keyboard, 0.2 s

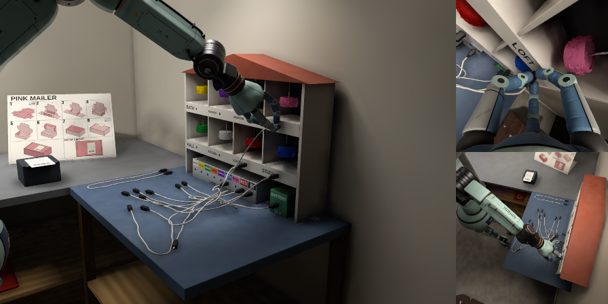R 120 187 1069, 65 67 35, 70 -36 -61, 10, tips 0 -7 145, 13 7 147, -12 12 147. Base. Camera 454, 0 24 97, 100 -1 0

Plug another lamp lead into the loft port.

> d3 s1 q3 x10
